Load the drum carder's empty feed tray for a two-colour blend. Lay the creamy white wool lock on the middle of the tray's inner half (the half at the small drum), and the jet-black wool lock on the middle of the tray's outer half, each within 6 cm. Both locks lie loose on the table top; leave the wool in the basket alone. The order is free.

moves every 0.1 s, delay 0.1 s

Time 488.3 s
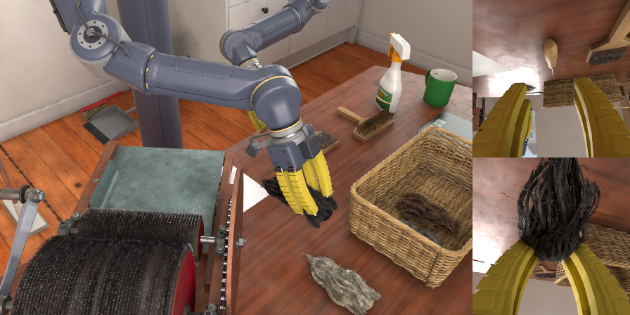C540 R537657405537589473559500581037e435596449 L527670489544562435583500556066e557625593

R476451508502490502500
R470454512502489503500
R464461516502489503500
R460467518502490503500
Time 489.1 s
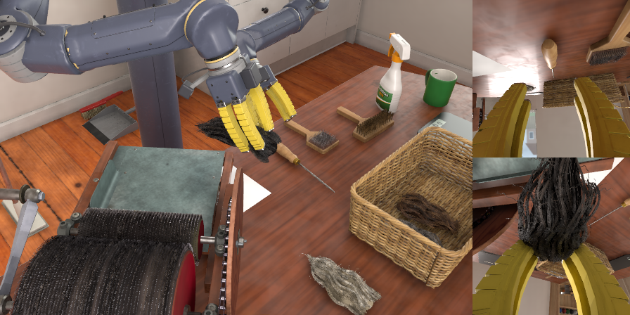C540 R504627419537592487530501595037e397588433 L527670490544562435583500556066e557625593

R447510517502490504500
R448517514502490503500
R451526511502490503500
R456533509501491503500
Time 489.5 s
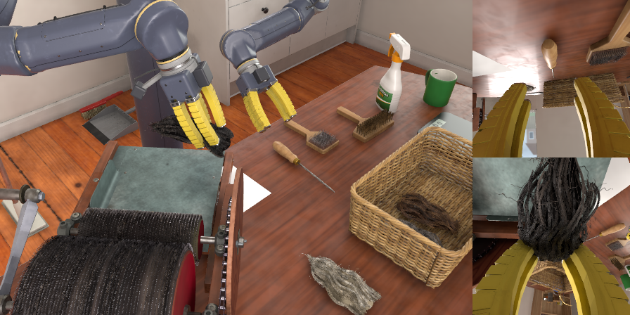C540 R482633425534594494516501599037e376589433 L527670490544562435583500556066e557625593

R466539506501494502500
R477540504501497501500
R488536502501499501500
R496528501500500501531
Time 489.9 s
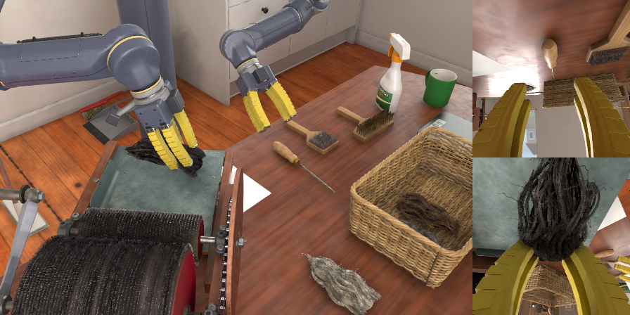C540 R471650427533594497510500599037e366596439 L527670490544562435583500556066e557625593

R500517500
R500508500
R500503500
R500501500
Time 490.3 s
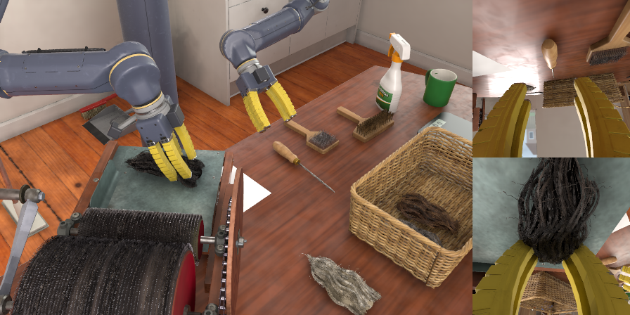C540 R471654427532595497510500599047e366598440 L527670490544562435583500556066e557625593

hold
hold
hold
hold
R500490500 L503510496
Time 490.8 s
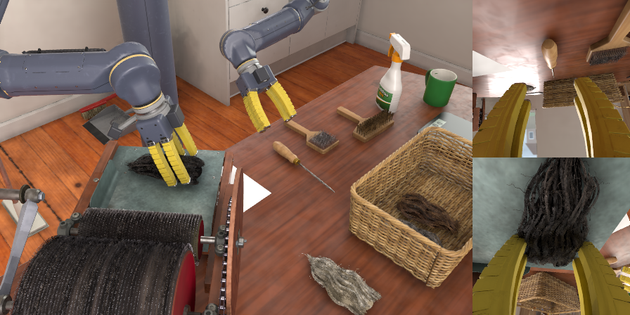C540 R471654427532595497510500599069e367598440 L527670490544562435583500556066e557625593

R500478500 L506521492
R499466499 L508528490e499500492
R497459500500501501540 L509531489e499499490
R493454499501505502540 L508528489e498500491
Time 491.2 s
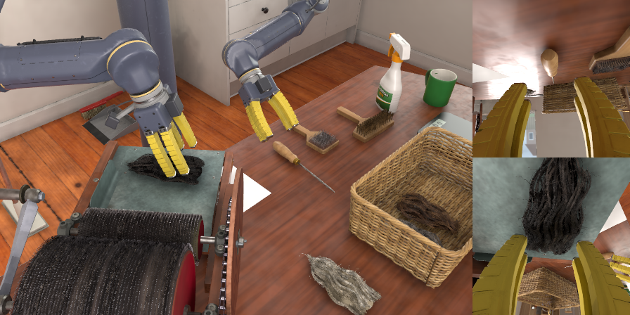C540 R471646427532595496510500599069e366594438 L529677487545562435583500556066e556625591

R490453498501509504540 L506522492500501501460e498501493
R487455497501511505540 L503513496500501501460e499500497
R486460498502510505540 L501505499500500500460e500500499
R487468498501508504531
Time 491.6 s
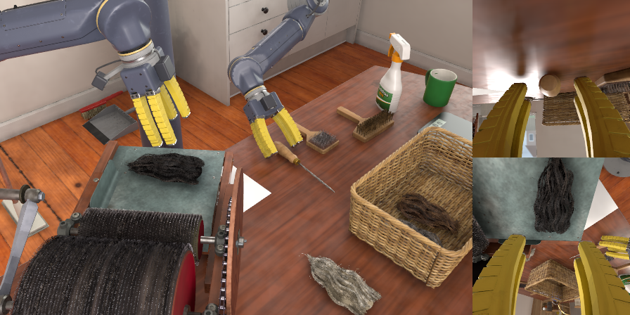C540 R467626426528596493522500598079e365581432 L532687483544562435583500556066e555626588

R491478498501505502500 L500500499500500500460
R495489499 L500500499500500500460
L500500500
hold
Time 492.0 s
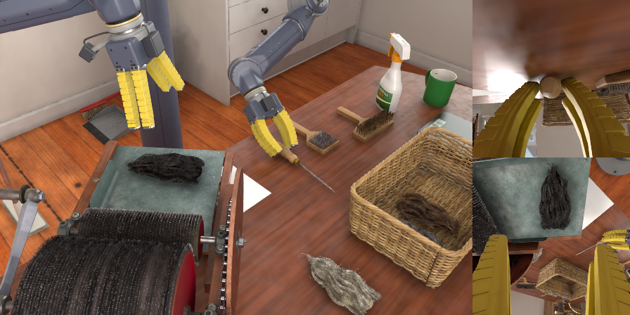C540 R463616426524597493529500596110e363573429 L532687483544561435583500556027e555626587

hold
hold
hold
hold
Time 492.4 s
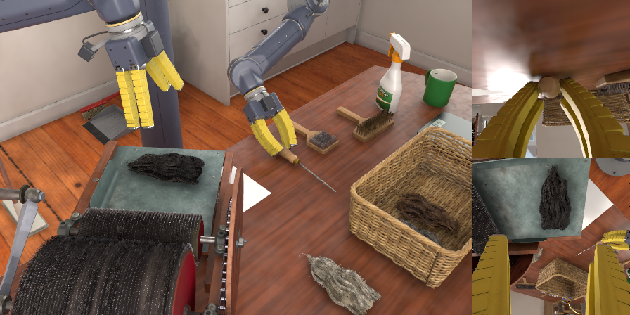C540 R463616426524597493529500596110e363573429 L532687483544561435583500556023e555626587

hold
L500494500
L500485499
L499475497
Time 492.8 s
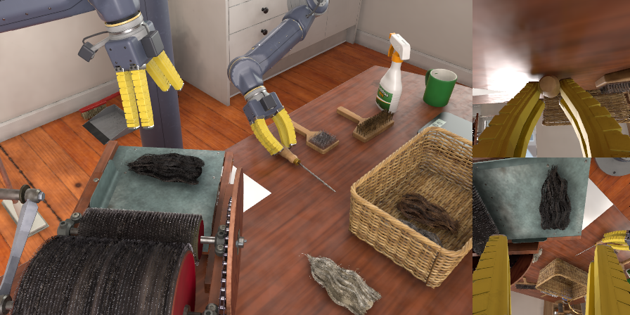C540 R463616426524597493529500596110e363573429 L532685483544562435583500556022e556625588

L496470496e505495497
L495472494500499501500e503496493
L494479493
L496489495
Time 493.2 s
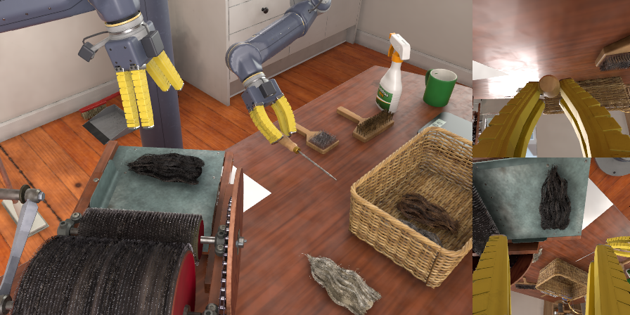C540 R463616426524597493529500596110e363573429 L530674481544562435583501556022e557624586

hold
hold
hold
L494491494500500502500
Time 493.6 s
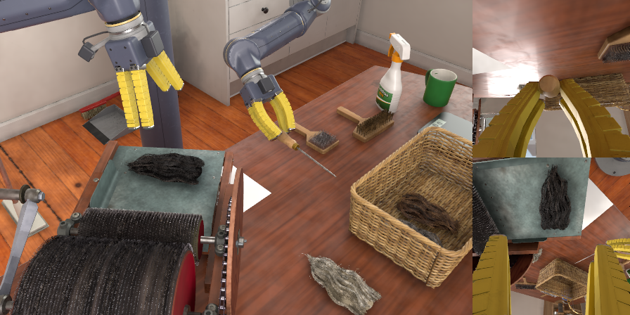C540 R463616426524597493529500596110e363573429 L529672480544562435582501557022e557624585

L489481487500499504500
R500500500 L486472478501497507500e492502476
L485468470501496510500e490501468
L485468462501495512500e487499462
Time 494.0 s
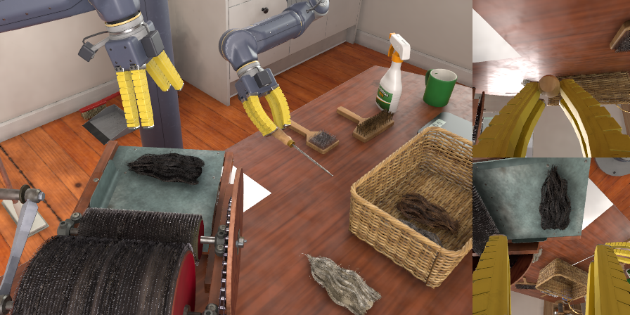C540 R463616426524597493529500596110e364573429 L524661471540567437580509559022e554625576

L486471458500496512500e486497459
L490475454500496512500e488493458
L494479452500497512500e490489458
L498484451499497511500e492486461
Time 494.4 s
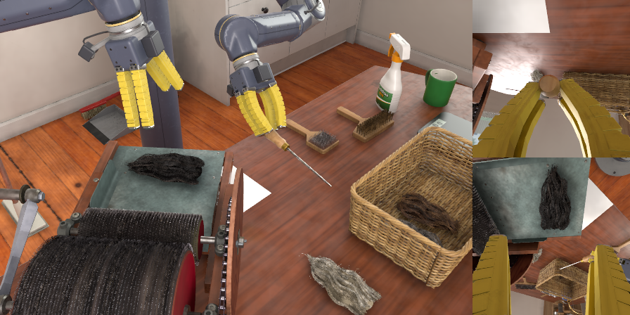C540 R463616426524597493529500596110e364573429 L519652455532573440574520564022e549623563

L503489450499497511500e494484463
L508494449498497512500e495482466
L512499449498498512500
L516504450498498511500
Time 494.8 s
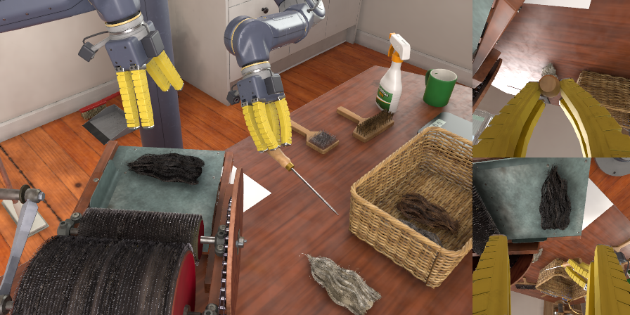C540 R463616426524597493529500596110e364573429 L521648430520578440565534567022e545615543

L519508451497498511500
L521512453496499511500
L523516456496499511500
L523519460497499509500e489481472
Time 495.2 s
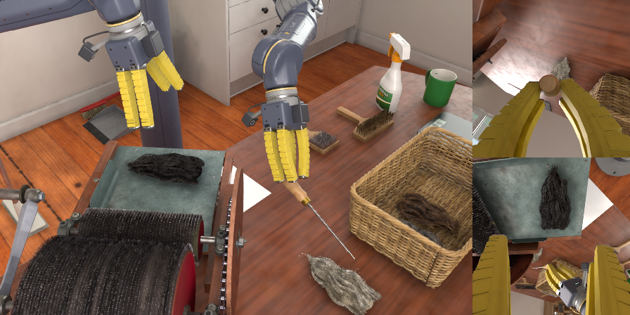C540 R463616426524597493529500596110e364573429 L529653409508578438557547567022e540607530

L522521464497499507500
L518518472498499504500
L513515481499499502500
L507509491
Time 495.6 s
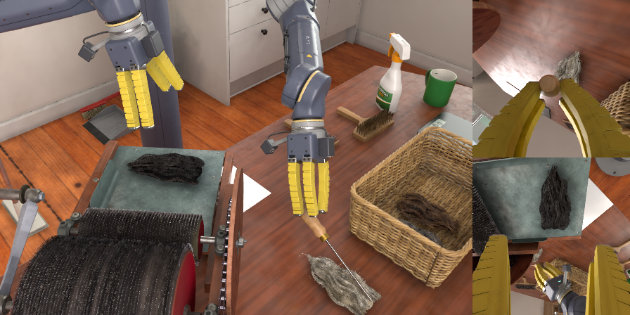C540 R463616426524597493529500596110e364573429 L536659397503578437552553567022e534601521

L504504497
hold
hold
hold
hold
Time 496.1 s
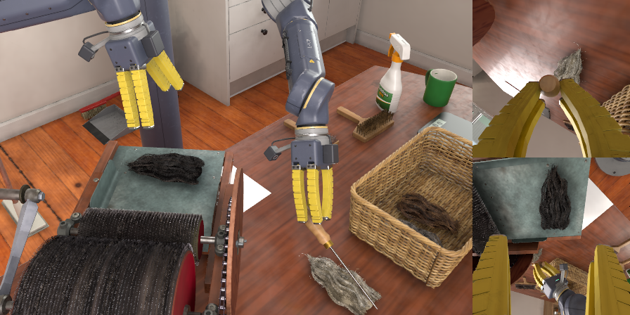C540 R463616426524597493529500596110e364573429 L537661396503577437552553567022e531599518

hold
L500501501
hold
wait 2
L501505499
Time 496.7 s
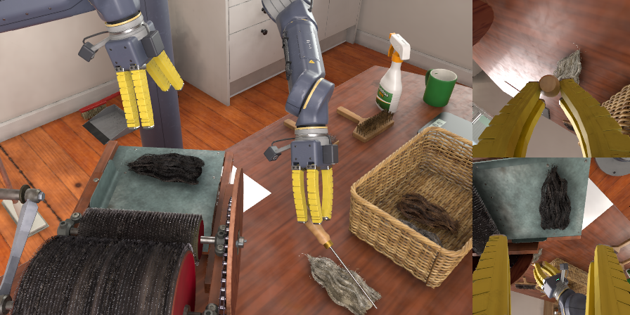C540 R463616426524597493529500596110e364573429 L537661396503577437552553567022e531599518

L502511498
L501513498501500501500
L501512499
L500510501
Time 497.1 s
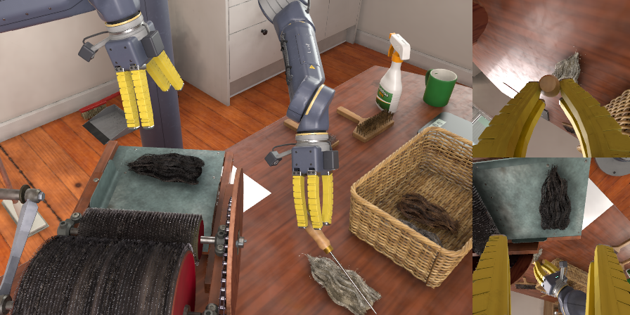C540 R463616426524597493529500596110e364573429 L538666395502578437552553567022e527598515

L499506501501500500500
L498500503503501501500
L496494505506502502500
L495490508508504502500
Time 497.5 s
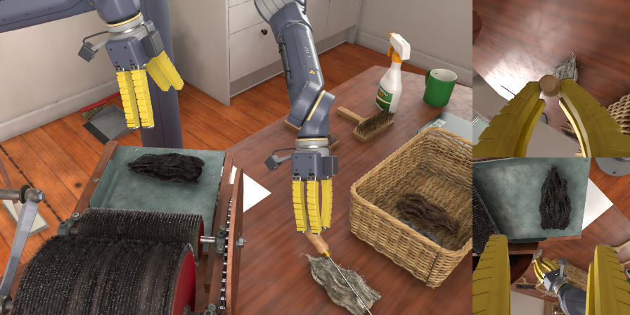C540 R463616426524597493529500596110e364573429 L537667396501580440552551569022e527597514

L494488510510507501500
L495489513511509500500
L494490516510510499500
L494493518508511499500
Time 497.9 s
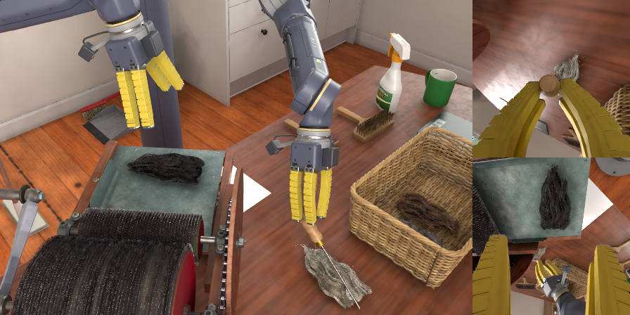C540 R463616426524597493529500596110e364573429 L535663400496586450557543570022e529595514

L494495518506511499500
L496497514505509499500
L497499509503506499500
L499499505
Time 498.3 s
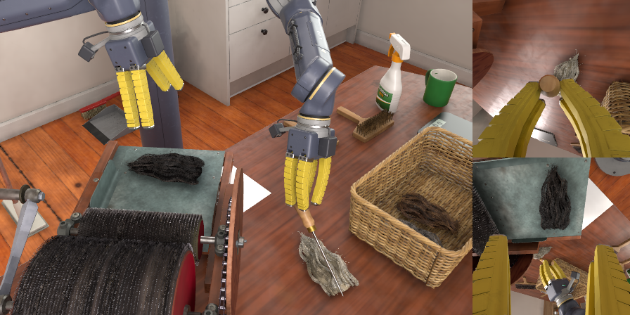C540 R463616426524597493529500596110e364573429 L533661407491591459568536564022e533596517

L499500502
hold
hold
hold
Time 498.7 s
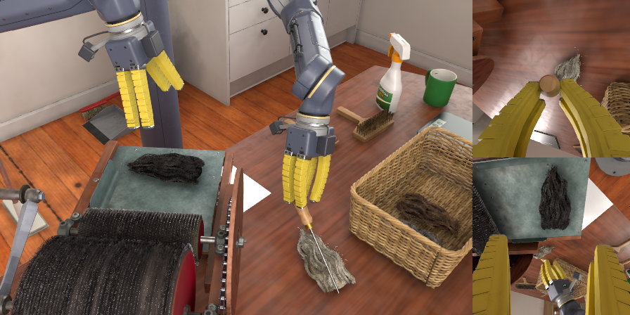C540 R463616426524597493529500596110e364573429 L532661408491591460570535563022e534596517

hold
hold
L500499500
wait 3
L502501507501504499500
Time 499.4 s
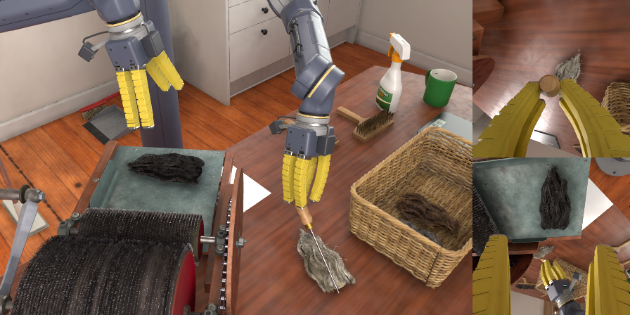C540 R463616426524597493529500596110e364573429 L532661408491591460570535563022e534596517

L504501515502508499500e514503510
L506501523502512498500e521506518
L507500527502514497500
L508500530501516497500
